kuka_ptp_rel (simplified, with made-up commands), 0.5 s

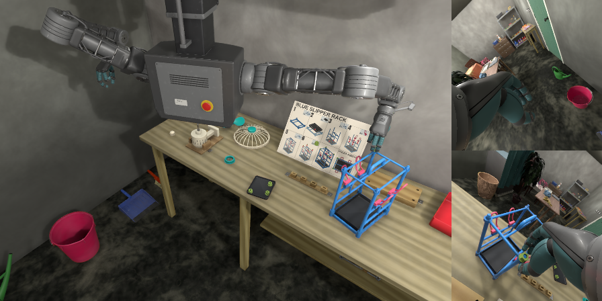R joints 54 111 -84 87 -81 100 -9, 134 -718 297, 0 -1 -100, -95 30 0, 29, tips 15 24 125, 23 68 125, 6 69 125, -10 40 66. L joints 43 144 -54 140 108 -101 166, 113 522 453, -1 1 -100, 95 -30 -1, 26, tips 15 -26 124, 24 -68 126, 6 -67 125, -10 -40 66. Torso joints 515. Base. Camera -968 -420 1078, 74 25 -63, 29 -96 -3

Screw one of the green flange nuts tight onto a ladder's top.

R: PTP_REL {A1 -4.13, A2 12.43, A3 -1.67, A4 24.44, A5 -28.84, A6 -21.51, A7 -34.28}
R: GRIP(29.1)
L: GRIP(26.8)
